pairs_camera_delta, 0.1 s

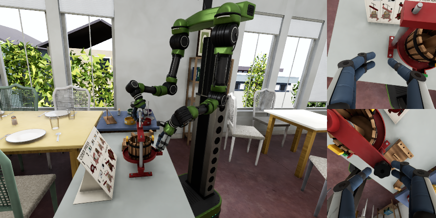R -173 73 1172, -7 96 27, -87 -19 45, 44, tips 0 -31 146, 12 30 147, -12 30 147. L -27 207 915, -51 85 8, -22 -22 95, 27, tips 0 23 145, 12 -22 147, -12 -21 146. Base. Camera 1386, 5 -96 -27

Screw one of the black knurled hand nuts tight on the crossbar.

R: position x=+0 y=+0 z=+0 grip=-10 thumb thumb_x=+0 thumb_y=+5 thumb_z=+0 index index_x=+0 index_y=-6 index_z=+0 middle middle_x=+0 middle_y=-6 middle_z=+0 | L: position x=+0 y=+0 z=+0 grip=+1 index index_x=+0 index_y=-1 index_z=+0 middle middle_x=+0 middle_y=+0 middle_z=+0 | base forward=+0 left=+0 turn_left=+0.0
